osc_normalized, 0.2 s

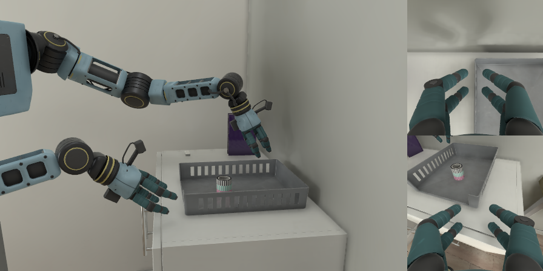R 505 162 58, 49 66 -57, 80 -60 0, 48, tips 19 -32 131, 19 32 131, -19 32 131, -19 -32 131. L 622 534 96, 37 26 -89, 56 -83 0, 24, tips 19 20 131, 19 -20 131, -19 -20 131, -19 20 131. Camera 912 -420 376, -44 86 -24, 89 46 0

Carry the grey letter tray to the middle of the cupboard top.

[0.031, 0.039, -0.024, 0.000, 0.000, 0.000, 0.14, 0.000, 0.000, 0.000, 0.000, 0.000, 0.000, 0.000, 0.000, 0.000, 0.000, 0.000, 0.000, 0.005, -0.001, -0.051, 0.000, 0.000, 0.000, 0.56, 0.000, 0.000, 0.000, 0.000, 0.000, 0.000, 0.000, 0.000, 0.000, 0.000, 0.000, 0.000]
